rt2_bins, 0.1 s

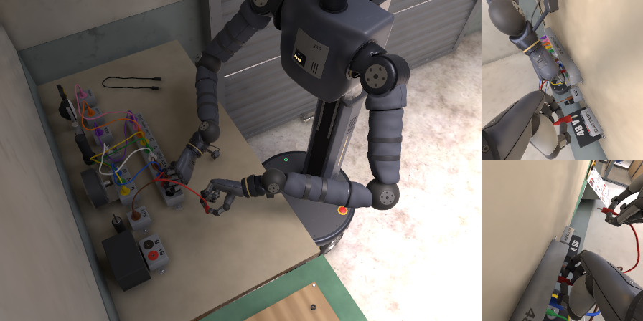R 639 -98 52, 82 -44 -37, 48 88 2, 1, tips 14 36 104, 18 60 108, 7 45 63, -10 43 56, -22 42 51. L 612 95 103, 93 5 -37, -6 100 0, 1, tips 18 -35 106, 18 -56 108, 7 -46 63, -10 -44 55, -22 -42 51. Base. Camera 916 618 1214, -37 -43 -82, -76 65 0

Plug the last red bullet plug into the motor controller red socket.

0 125 129 130 128 128 128 241 128 128 128 128 129 128 128 128 128 128 128 128 128 128 128 129 128 133 128 128 128 253 128 128 128 128 128 128 128 128 128 128 128 128 128 128 128 128 128 128
